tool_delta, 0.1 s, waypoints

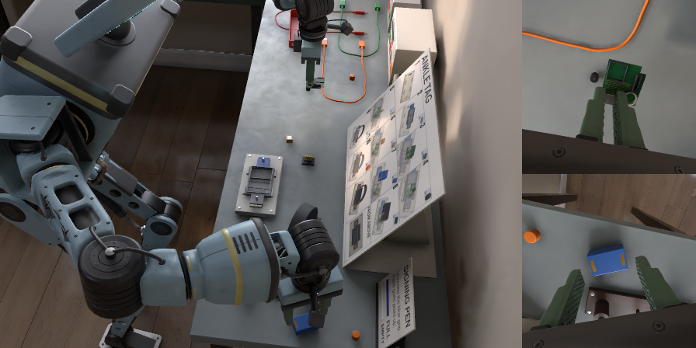R 79 998 552, 0 100 0, -95 0 -30, 58. L 124 983 1234, 1 100 0, -11 0 -99, 11. Base. Camera 1054, 0 74 67, 100 0 0

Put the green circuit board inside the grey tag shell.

R500500500 L482557494500499501489 B500500500
